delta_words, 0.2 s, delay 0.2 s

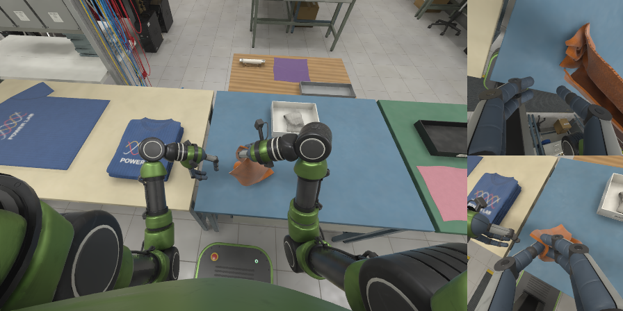R 49 509 332, -30 79 53, 91 7 41, 0, tips 0 -8 145, 12 1 146, -12 3 146. L -93 640 319, 42 91 -4, 86 -38 35, 35, tips 0 27 146, 12 -26 146, -12 -26 146. Base. Camera 1601, 0 85 52, 100 0 0

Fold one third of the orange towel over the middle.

R right 0t500531480i500477486m500477487 L close 1t500500499i500501500m500501500 B500500500
